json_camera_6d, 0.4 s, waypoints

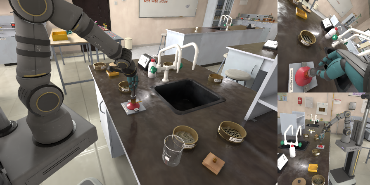R -31 -24 766, -2 87 50, 43 -44 79, 12, tips 13 27 104, 20 50 105, 5 52 105. Camera 503, 2 -85 -52
{"arm": {"position": [-0.031, -0.024, 0.766], "rotation": [-0.903, -0.231, 0.361, 0.428, -0.444, 0.787], "gripper": 0.012, "thumb": [0.013, 0.027, 0.104], "index": [0.020, 0.050, 0.105], "middle": [0.005, 0.052, 0.105]}}

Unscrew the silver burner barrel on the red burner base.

{"arm": {"position": [-0.029, -0.029, 0.765], "rotation": [-0.857, 0.255, -0.448, -0.515, -0.451, 0.728], "gripper": 0.000, "thumb": [0.011, 0.040, 0.099], "index": [0.019, 0.045, 0.103], "middle": [0.005, 0.044, 0.102]}}
